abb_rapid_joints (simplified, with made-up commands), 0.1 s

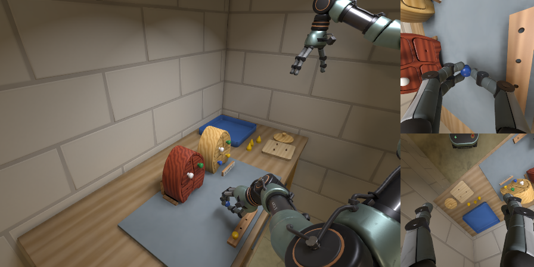R joints 105 -24 10 7 -114 -64, 622 19 1349, 0 0 -100, 0 100 0, 126, tips 0 -75 146, 12 74 147, -12 74 147. L joints -38 63 120 9 -47 74, 412 454 934, 61 20 -77, -70 -32 -64, 9, tips 0 14 144, 12 -13 146, -12 -12 146. Torso joints 829. Base. Camera -72 736 1520, 83 -29 -47, -32 -95 1
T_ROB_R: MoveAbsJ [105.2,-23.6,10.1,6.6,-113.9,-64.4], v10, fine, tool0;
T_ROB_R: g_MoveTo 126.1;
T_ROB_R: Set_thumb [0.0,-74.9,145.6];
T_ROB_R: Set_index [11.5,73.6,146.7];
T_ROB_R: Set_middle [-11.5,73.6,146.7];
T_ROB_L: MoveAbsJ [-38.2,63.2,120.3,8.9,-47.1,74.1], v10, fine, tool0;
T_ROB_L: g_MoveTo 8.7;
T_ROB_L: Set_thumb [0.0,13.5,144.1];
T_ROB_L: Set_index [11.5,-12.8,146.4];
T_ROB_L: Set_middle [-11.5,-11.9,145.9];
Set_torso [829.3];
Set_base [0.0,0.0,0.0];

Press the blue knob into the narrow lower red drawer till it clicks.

T_ROB_R: MoveAbsJ [104.9,-23.6,10.6,6.5,-114.2,-64.4], v20, fine, tool0;
T_ROB_L: MoveAbsJ [-37.7,56.8,118.4,-2.6,-44.7,82.0], v500, fine, tool0;
T_ROB_L: g_MoveTo 0.0;
T_ROB_L: Set_thumb [0.0,-8.7,132.3];
T_ROB_L: Set_index [11.5,7.1,137.5];
T_ROB_L: Set_middle [-11.5,5.2,137.6];
Set_base [-0.1,0.0,0.0];
